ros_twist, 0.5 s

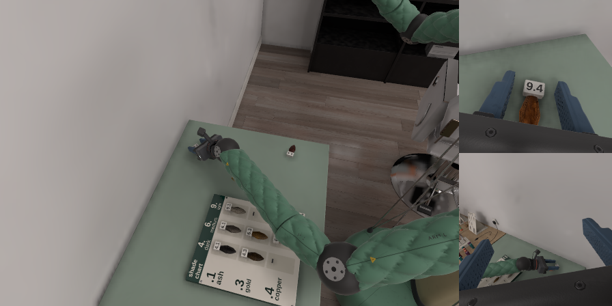R 752 -420 578, 62 78 -10, 76 -63 -14, 110. L 999 -22 29, 74 -40 -54, -47 -88 0, 50. Base. Camera 647 667 916, 19 -60 -78, -96 -29 -1

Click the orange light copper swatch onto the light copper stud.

right_twist: {linear: {x: -0.001, y: -0.001, z: 0.000}, angular: {x: 0.00, y: 0.00, z: 0.00}}
right_gripper: {position: 0.110}
left_twist: {linear: {x: 0.009, y: -0.005, z: -0.015}, angular: {x: 0.00, y: 0.00, z: -0.01}}
left_gripper: {position: 0.010}
cmd_vel: {linear: {x: 0.000, y: 0.000}, angular: {z: 0.000}}
